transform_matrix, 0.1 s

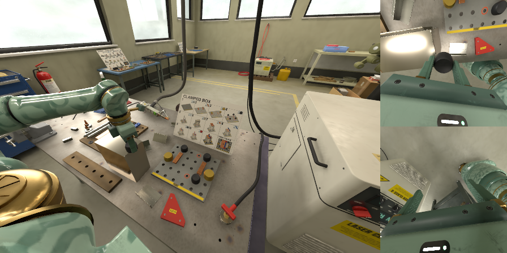R 267 -480 252, -1 0 -100, -91 42 1, 110. L 320 439 243, 0 1 -100, -24 -97 -1, 44. Base. Head 33 37. Camera 151 48 607, 67 44 -60, 55 -84 0
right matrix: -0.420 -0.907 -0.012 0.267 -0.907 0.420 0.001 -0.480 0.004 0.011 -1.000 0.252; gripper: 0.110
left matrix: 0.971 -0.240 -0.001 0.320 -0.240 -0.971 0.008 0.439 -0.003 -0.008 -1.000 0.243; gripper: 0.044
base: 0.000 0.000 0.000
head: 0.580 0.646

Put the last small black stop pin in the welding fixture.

right matrix: -0.420 -0.907 -0.011 0.267 -0.907 0.420 0.002 -0.480 0.003 0.011 -1.000 0.252
left matrix: 0.954 -0.299 0.004 0.360 -0.299 -0.954 0.001 0.402 0.003 -0.002 -1.000 0.205; gripper: 0.033
